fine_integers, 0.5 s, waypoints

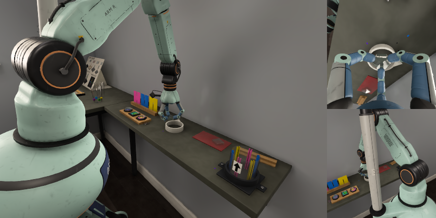R 370 268 55, 1 -1 -100, 90 44 1, 33, tips 0 -24 132, 21 12 132, -23 12 132. Base. Camera 98 -463 410, 29 88 -36, 95 -31 1
37049,26777,5518,16534,26556,23,3300,0,-2404,13197,2063,1199,13198,-2250,1219,13194,0,0,0

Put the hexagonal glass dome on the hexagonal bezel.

27315,37116,5521,17244,26215,46,1799,0,-1998,13017,1603,901,12947,-1638,854,12907,1,0,0
